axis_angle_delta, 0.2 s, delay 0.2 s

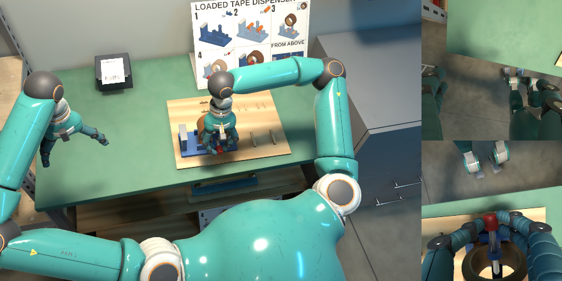R 382 -47 102, -19 5 -98, 26 97 -1, 15, tips 0 -18 145, 12 14 146, -12 15 147. L 437 334 229, 0 0 -100, 0 -100 0, 126, tips 0 75 145, 12 -74 147, -12 -74 147. Base. Camera -131 238 1038, 49 -24 -84, -38 -92 4

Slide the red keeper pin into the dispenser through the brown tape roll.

right position: 2.2 -0.5 0.0; rotation: -0.01 -0.34 0.94 0.1; gripper: 0.1; thumb: 0.0 1.4 -0.6; index: 0.0 -1.1 -0.4; middle: 0.0 -1.2 -0.5
left position: 0.0 0.0 0.0
base: 0.0 0.0 0.0
